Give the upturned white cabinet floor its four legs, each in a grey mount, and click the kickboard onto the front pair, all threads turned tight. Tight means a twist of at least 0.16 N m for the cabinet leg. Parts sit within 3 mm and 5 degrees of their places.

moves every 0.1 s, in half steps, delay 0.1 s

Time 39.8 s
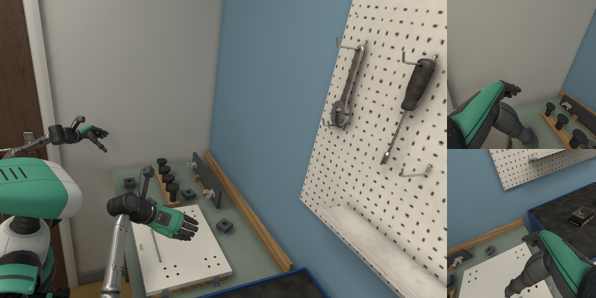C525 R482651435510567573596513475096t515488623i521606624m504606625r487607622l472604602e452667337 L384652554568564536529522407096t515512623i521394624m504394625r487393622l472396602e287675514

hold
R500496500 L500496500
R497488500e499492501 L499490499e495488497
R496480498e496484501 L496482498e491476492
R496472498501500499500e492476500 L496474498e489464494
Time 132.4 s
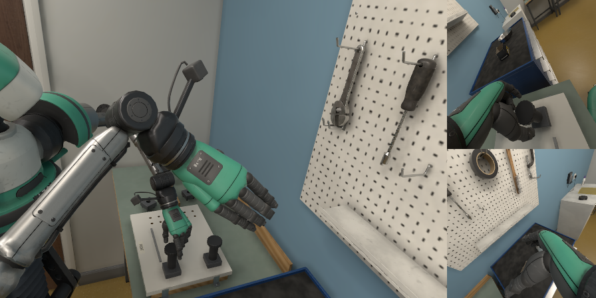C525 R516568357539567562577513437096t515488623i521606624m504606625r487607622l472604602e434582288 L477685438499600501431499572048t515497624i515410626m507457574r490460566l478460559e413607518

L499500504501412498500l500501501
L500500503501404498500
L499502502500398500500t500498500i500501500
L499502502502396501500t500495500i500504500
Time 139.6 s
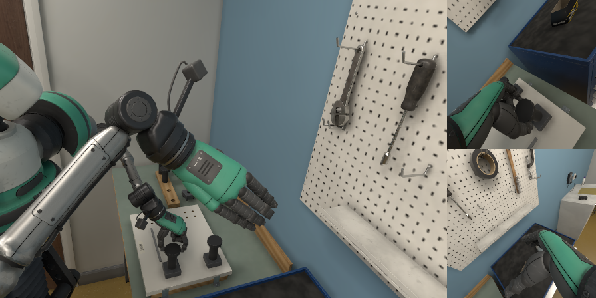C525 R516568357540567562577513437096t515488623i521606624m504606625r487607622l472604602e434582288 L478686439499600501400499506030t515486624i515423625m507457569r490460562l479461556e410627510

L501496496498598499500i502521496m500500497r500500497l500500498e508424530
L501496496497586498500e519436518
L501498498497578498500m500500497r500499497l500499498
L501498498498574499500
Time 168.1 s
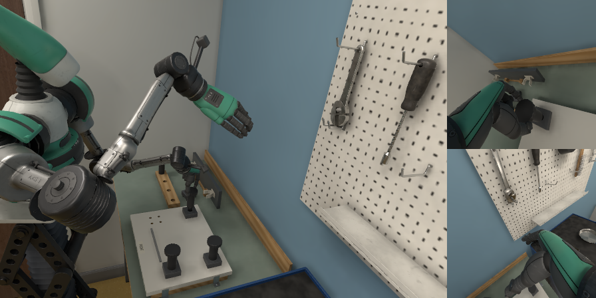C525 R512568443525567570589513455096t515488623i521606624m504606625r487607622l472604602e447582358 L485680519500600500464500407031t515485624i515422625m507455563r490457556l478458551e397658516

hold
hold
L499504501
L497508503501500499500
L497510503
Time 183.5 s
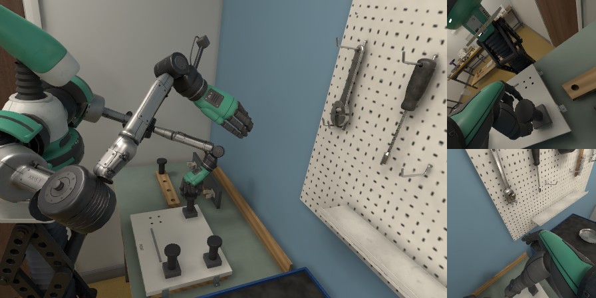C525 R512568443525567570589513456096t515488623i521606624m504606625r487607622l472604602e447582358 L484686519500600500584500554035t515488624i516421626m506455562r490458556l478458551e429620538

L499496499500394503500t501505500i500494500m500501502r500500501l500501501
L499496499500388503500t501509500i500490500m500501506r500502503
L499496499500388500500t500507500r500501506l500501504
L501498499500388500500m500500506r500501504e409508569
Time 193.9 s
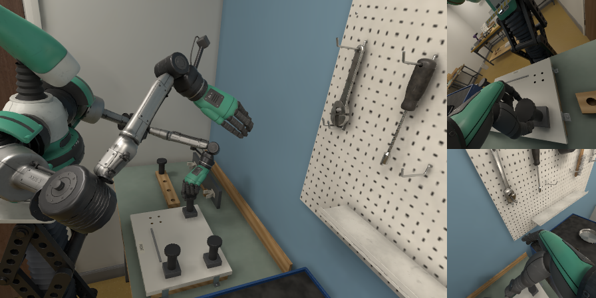C525 R512568443525567570589513455096t515488623i521606624m504606625r487607622l472604602e447582358 L484687518501600500567499574031t518485624i514423625m506455563r490457556l478458551e423625544

L494500500500518503500
L499498501500496500500t495479496
L500498500500488500500
hold
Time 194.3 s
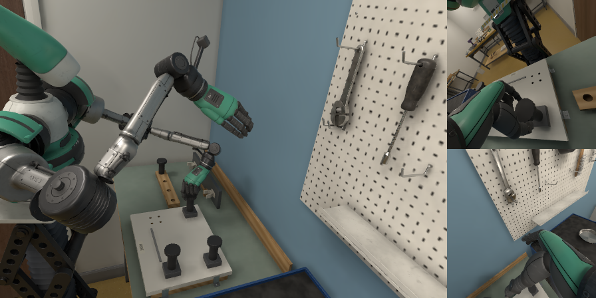C525 R512568443525567570589513456096t515488623i521606624m504606625r487607622l472604602e447582358 L484687518501600501569499573031t516485624i514423625m506455563r490457556l478458551e424624542

hold
hold
L500498500t497487498i502513498
L501498501t499498500i500502500
Lt500501500i500499500
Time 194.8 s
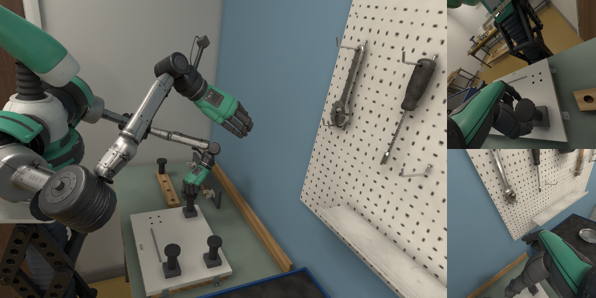C525 R512568443525567570589513455096t515488623i521606624m504606625r487607622l472604602e447582358 L484687518501600501568499573031t516485624i514423625m506455563r490457556l478458551e424625542

Lt500502500i500499500
Lt500502500i500499500
Lt500502500i500498500
Lt500506500i501493500m500501503r500502502l500501502
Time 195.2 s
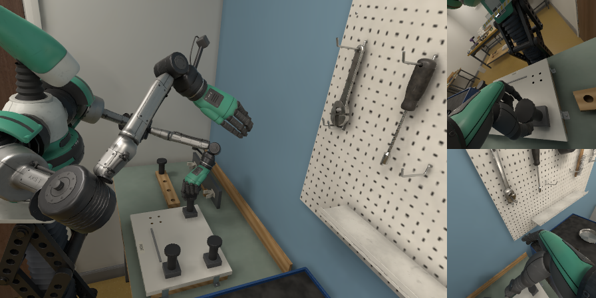C525 R512568443525567570589513455096t515488623i521606624m504606625r487607622l472604602e447582358 L484687518501600500569499573035t516488624i514421626m506455563r490457556l478458551e424624542

Lt499506500i501492500m500502507r500501504l500501503
L499498501500492500500t499494500i501505500m500501511r500502510l501503508
L497498500500470500500t499494500i500504500
L499498499499452501500t500494500
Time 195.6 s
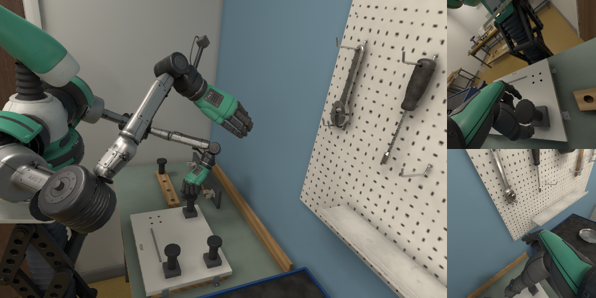C525 R512568443525567570589513455096t515488623i521606624m504606625r487607622l472604602e447582358 L484687518501600500567499574040t515492624i515416626m506457570r490459561l478460555e424624543

L499498499499446501500t500501500i500505500m500500501
L499498499499454501500i500505500
L497500500499474501500i500505500
Lt501493499i501504499
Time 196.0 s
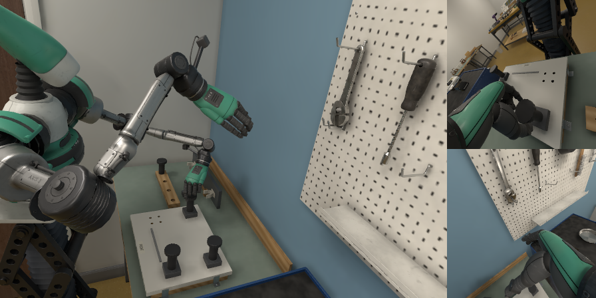C525 R512568443525567570589513456096t515488623i521606624m504606625r487607622l472604602e447582358 L484687518500600500537500593034t514489624i515422626m506456574r490459566l478461560e416628549

Lt501484498i501511498m500500497r500500497l501499498
Lt502477497i502518496
Lt502479497i502519496m500500497r500500497l501499497
Lt502478497i502521496m500500497r500500497
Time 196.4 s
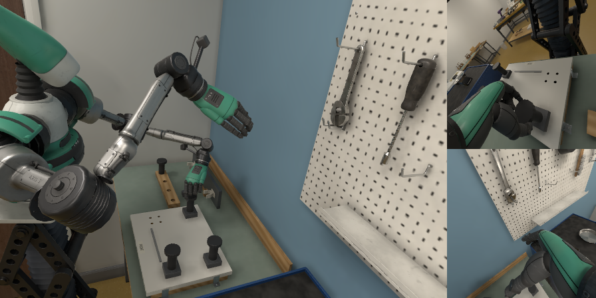C525 R512568443525567570589513455096t515488623i521606624m504606625r487607622l472604602e447582358 L484687518500600500533500594031t515486624i515423625m506456572r490459564l479461558e415628550

Lm500500497l500500498
Lm500500497r500500497l500500498
L500498497
Lm500500497r500499497l500499498
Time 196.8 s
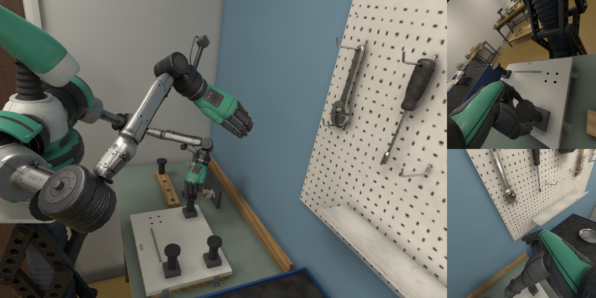C525 R512568443525567570589513455096t515488623i521606624m504606625r487607622l472604602e447582358 L484687518500600500534500594031t515486624i515423625m506456568r490459561l479460555e415628550

hold
Lm500500497r500499497l500499498
hold
Lm500499498r500499498l500499498
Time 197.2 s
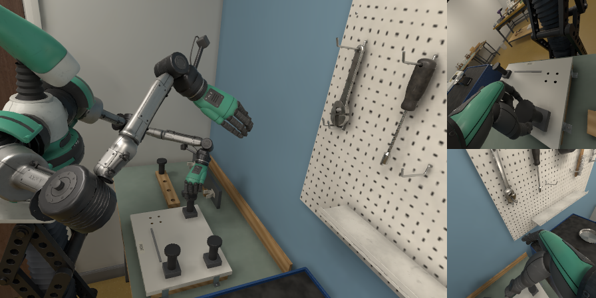C525 R512568443525567570589513455096t515488623i521606624m504606625r487607622l472604602e447582358 L484687518500600500534500594031t515486624i515424625m506456565r490458558l478459553e415628550

L497498497500508500500
L496498496500520500500
L497498497500526500500
L499500499500528500500
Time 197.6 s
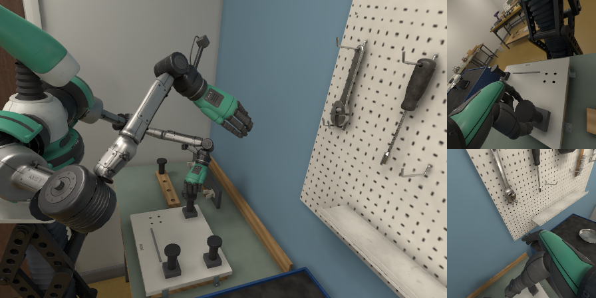C525 R512568443525567570589513455096t515488623i521606624m504606625r487607622l472604602e447582358 L484687518500600500540500592031t516486624i514424625m506455563r490458556l478458551e417628549

L499500499500530500500t497478496r500499500
L497500500499530501500
L500498500500496500500t491478496
L500498500
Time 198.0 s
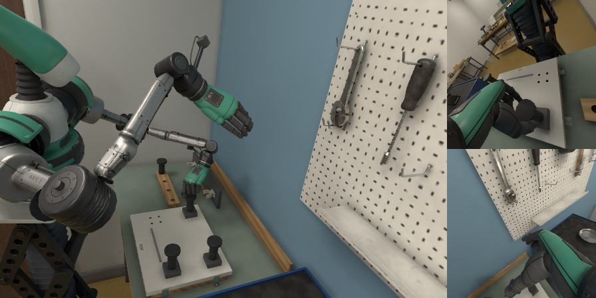C525 R512568443525567570589513455096t515488623i521606624m504606625r487607622l472604602e447582358 L484687518500600500558500582031t523486624i513424625m506455563r490457556l478458551e421626545

hold
hold
Lt493479496i504521496
Lt494483497i503517497
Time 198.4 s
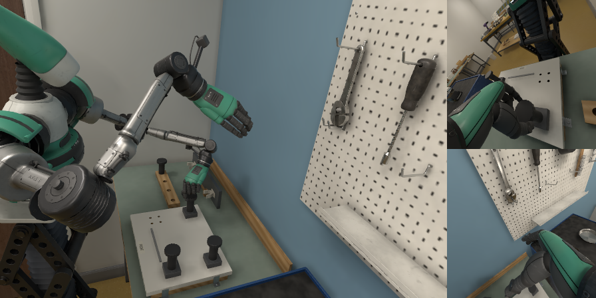C525 R512568443525567570589513455096t515488623i521606624m504606625r487607622l472604602e447582358 L484687518500600501551499586031t518486625i514423625m506455563r490457556l478458551e420627546

L500498500t497494499i501507499
L500498503t500501500i499500500
L501498504t500501500i500499500
Lt500501500i500498500
